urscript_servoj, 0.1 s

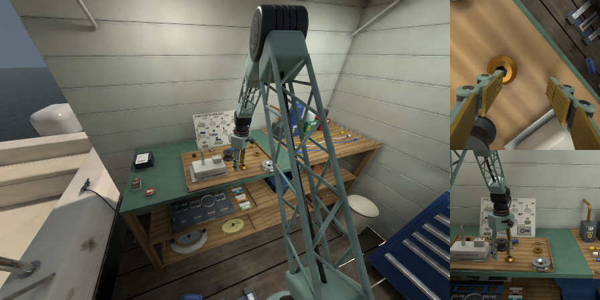R joints 13 42 101 0 37 -53, 797 -178 67, 0 0 -100, -64 77 0, 78. Torso joints 153. Base. Camera 64 181 722, 79 -27 -55, -33 -94 0
servoj([0.2279, 0.7329, 1.7643, 0.0010, 0.6435, -0.9241])
rq_move(142)
set_torso([0.153])
set_base([0.000, 0.000, 0.0000])

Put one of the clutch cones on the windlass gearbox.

servoj([0.2401, 0.7358, 1.7419, 0.0000, 0.6628, -0.9340])
set_base([0.000, 0.000, -0.0002])
